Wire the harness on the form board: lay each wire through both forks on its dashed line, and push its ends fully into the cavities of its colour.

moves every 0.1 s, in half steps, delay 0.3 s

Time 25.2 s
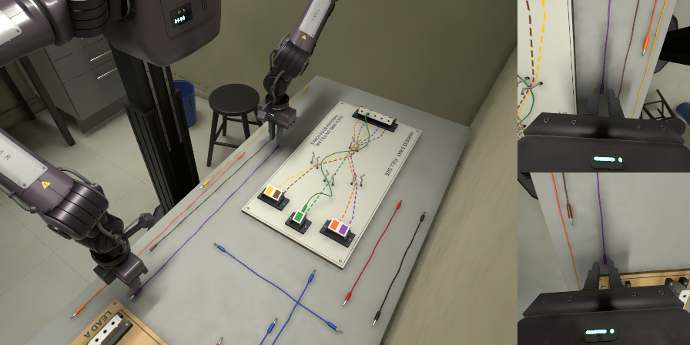C547 R428682336500600500582500443015e375564355 L512682456500600500418500557015e550582512

R500498503 L500500503
R501498506 L502500504
hold
R500498503
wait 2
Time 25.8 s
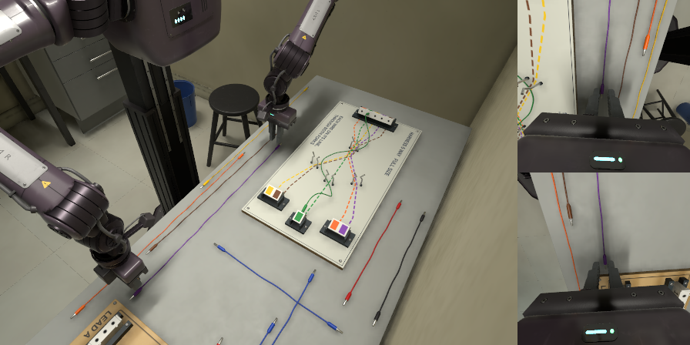C547 R428682336500600500582500443015e375564355 L512682456500600500418499557015e550582512

R500516500 L504518505e498502496
R500534497 L505536506498502499500
R501540498 L504540505
R500534500 L502534504
R499524502 L500524503
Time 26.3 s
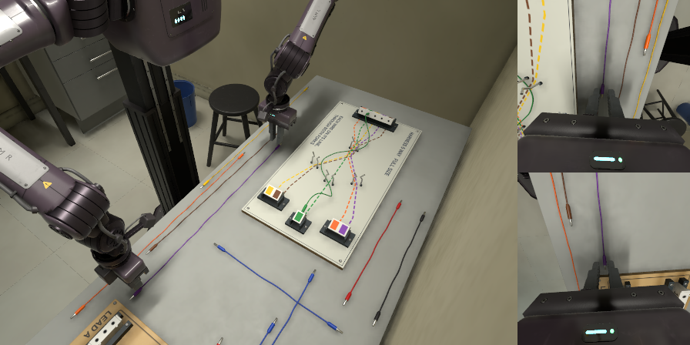C547 R428685335500600500582500443015e378565354 L513685457500600500418500558015e550583512

R498514503 L499516502
R499506504 L499508502
hold
hold
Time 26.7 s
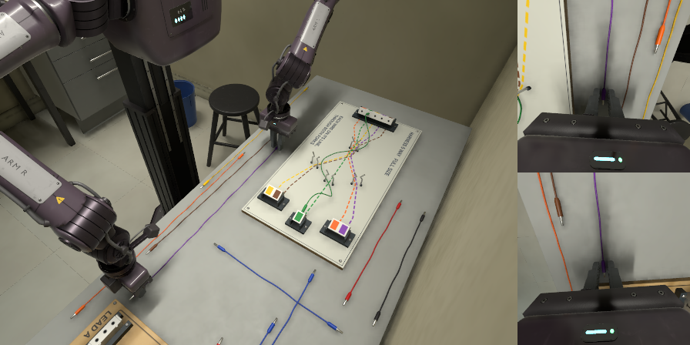C547 R428692335500600500582500443015e381567352 L514692457500600500419500558015e549586512

R500500503500502500485 L500502503500500500485
hold
R500500503500500500500
hold
